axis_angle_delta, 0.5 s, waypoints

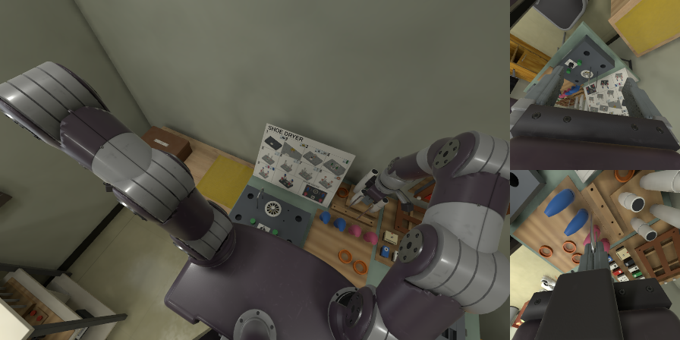R 472 -210 253, 2 -1 -100, 90 -44 2, 5. L 145 436 352, 25 -37 -90, 82 57 -1, 94. Base. Camera 3 33 969, 47 24 -85, 45 -89 0

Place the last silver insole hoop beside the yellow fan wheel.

right position: -5.8 12.5 5.2; rotation: 0.03 0.01 -1.00 32.2; gripper: 0.0
left position: 0.0 0.0 0.0; rotation: -0.37 -0.93 0.07 0.1
